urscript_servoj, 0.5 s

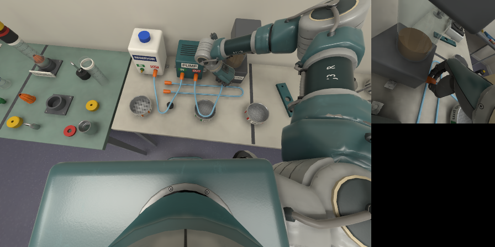R joints 88 27 -125 88 -105 90 -9, 520 -197 50, 10 -3 -99, -22 -98 0, 11, tips 13 36 123, 24 62 126, 6 62 125, -10 43 56, -22 42 51. Torso joints 747. Base. Camera 100 -6 640, 31 0 -95, -2 -100 0
servoj([1.5409, 0.4716, -2.1732, 1.5434, -1.8273, 1.5725, -0.1519])
rq_move(225)
set_thumb([0.013, 0.036, 0.123])
set_index([0.024, 0.062, 0.126])
set_middle([0.006, 0.062, 0.125])
set_ring([-0.010, 0.043, 0.056])
set_little([-0.022, 0.042, 0.051])
set_torso([0.747])
set_base([0.000, 0.000, 0.0000])

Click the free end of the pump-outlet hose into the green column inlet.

servoj([1.5413, 0.4589, -2.1656, 1.5218, -1.8391, 1.5649, -0.1620])
rq_move(255)
set_thumb([0.024, 0.086, 0.086])
set_index([0.018, 0.030, 0.109])
set_middle([0.004, 0.033, 0.108])
set_little([-0.021, 0.041, 0.051])
set_base([0.000, 0.000, 0.0010])
